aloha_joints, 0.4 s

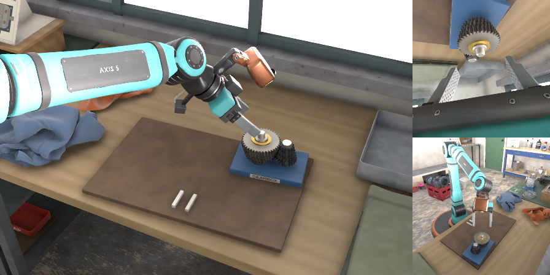R joints 25 -8 115 -33 41 51, 597 -333 952, 36 -56 -75, 84 54 0, 79. Camera -295 -567 1642, 73 27 -63, 35 -94 -1
[0.429, -0.143, 2.004, -0.574, 0.719, 0.896, 0.72]

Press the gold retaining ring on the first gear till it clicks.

[0.376, -0.221, 1.971, -0.518, 0.860, 0.854, 0.72]
